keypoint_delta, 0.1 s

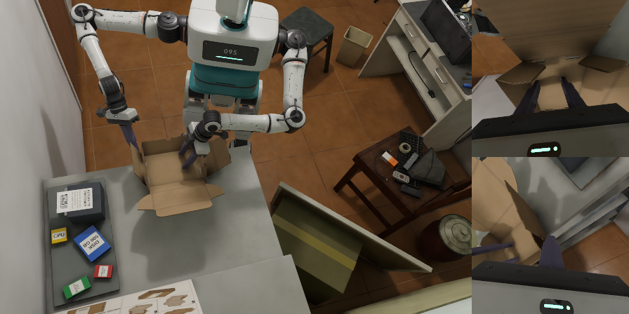R -241 1256 715, 31 80 -51, -76 53 37, 0. L -52 1286 700, -37 92 -11, 29 0 -96, 53. Base. Camera 2144, 11 87 49, 99 -12 0

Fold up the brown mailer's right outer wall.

R512492504506496498499501501 L501510500502502498501502507 B500500500
